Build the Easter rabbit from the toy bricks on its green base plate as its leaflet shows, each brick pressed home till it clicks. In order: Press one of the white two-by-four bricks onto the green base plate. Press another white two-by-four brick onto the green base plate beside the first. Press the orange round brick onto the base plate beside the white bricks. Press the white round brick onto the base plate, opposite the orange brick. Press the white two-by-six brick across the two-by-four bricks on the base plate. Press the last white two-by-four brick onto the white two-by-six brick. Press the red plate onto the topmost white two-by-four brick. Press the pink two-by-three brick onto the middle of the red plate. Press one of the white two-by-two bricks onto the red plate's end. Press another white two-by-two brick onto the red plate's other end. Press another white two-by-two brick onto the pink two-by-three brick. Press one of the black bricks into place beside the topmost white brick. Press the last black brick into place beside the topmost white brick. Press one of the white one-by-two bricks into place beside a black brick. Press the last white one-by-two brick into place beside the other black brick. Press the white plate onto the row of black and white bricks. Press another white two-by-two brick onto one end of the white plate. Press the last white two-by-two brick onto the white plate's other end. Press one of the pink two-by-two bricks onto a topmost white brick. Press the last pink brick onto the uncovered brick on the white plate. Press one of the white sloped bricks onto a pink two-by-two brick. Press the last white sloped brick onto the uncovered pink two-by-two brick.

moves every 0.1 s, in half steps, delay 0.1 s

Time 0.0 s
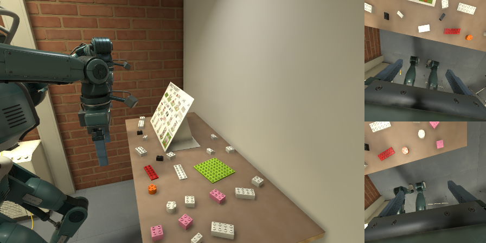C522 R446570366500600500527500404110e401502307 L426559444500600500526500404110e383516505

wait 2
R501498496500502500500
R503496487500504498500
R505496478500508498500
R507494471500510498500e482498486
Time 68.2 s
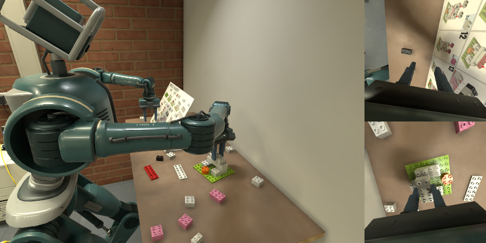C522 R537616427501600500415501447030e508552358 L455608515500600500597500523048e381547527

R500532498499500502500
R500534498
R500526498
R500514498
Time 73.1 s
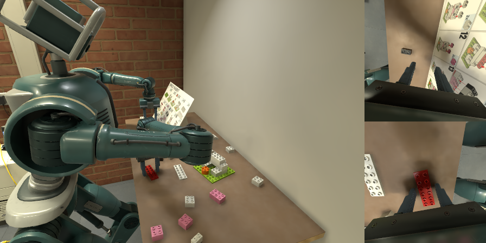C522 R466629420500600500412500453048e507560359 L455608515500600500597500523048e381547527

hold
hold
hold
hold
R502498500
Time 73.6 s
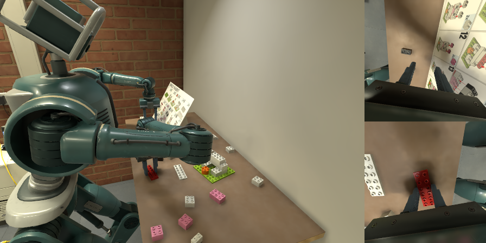C522 R466629420500600500412501453031e507560359 L455608515500600500597500523048e381547527

R502484500
R506468500
R525456502500498502500
R546452503
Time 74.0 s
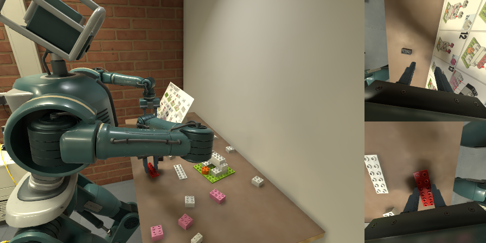C522 R467625420500600500412501452031e508559359 L455608515500600500597500523048e381547527

R569450503500498500500
R588452504
R598458504498496500500
R604464504
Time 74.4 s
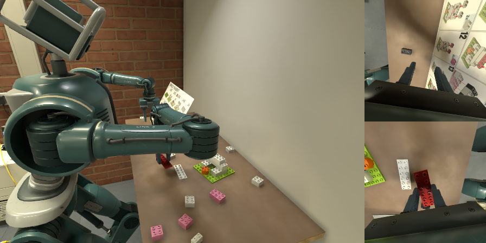C522 R483615421500600500413500451031e509552352 L455608515500600500597500523048e381547527

R604468504500498500500
R604472504502498500500
R605476506502496500500
R607478506
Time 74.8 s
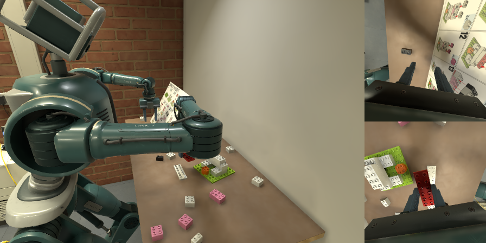C522 R508608422499600501414500449031e510548347 L455608515500600500597500523048e381547527

R609482505500498498500
R605488506500498498500
R594498505500496498500
R580506504
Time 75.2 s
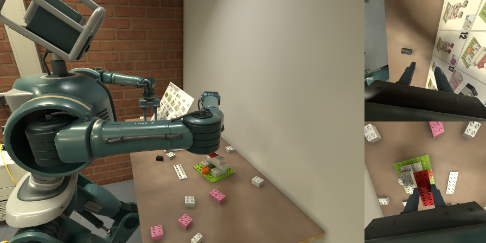C522 R528605423499600500415499447031e510547350 L455608515500600500597500523048e381547527

R555516505
R538522503
R519520501
R508514500
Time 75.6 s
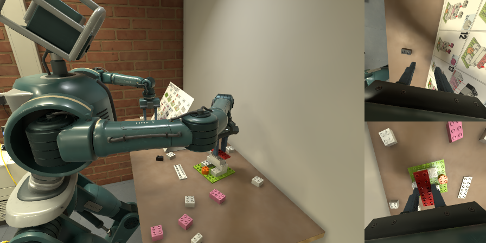C522 R539608424500600500415500447031e509548355 L455608515500600500597500523048e381547527

R500508502
R498504500
R500502500
hold
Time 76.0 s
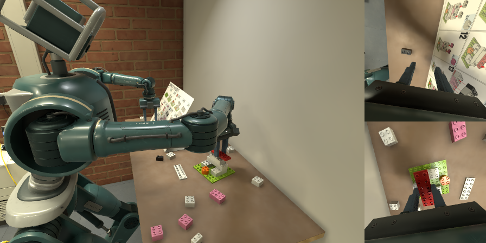C522 R539610424500600500415500447031e509549356 L455608515500600500597500523048e381547527

hold
R498500500
hold
hold
hold
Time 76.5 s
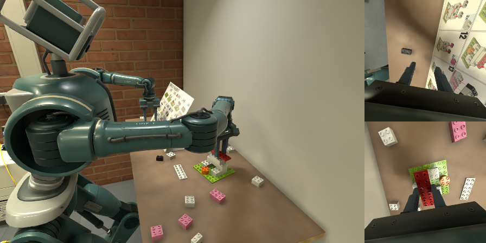C522 R539610424500600500415500447031e509549356 L455608515500600500597500523048e381547527

R496504507
R491508513
R490510517
R491508515
R494508508
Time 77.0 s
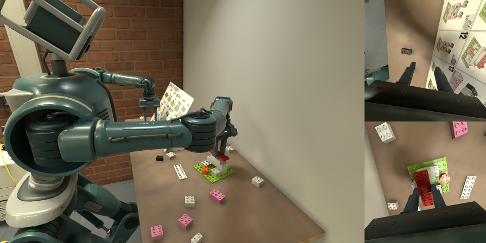C522 R538612427500600500415500447031e509550358 L455608515500600500597500523048e381547527

R498508500
R500506498
R500504498
R500504498
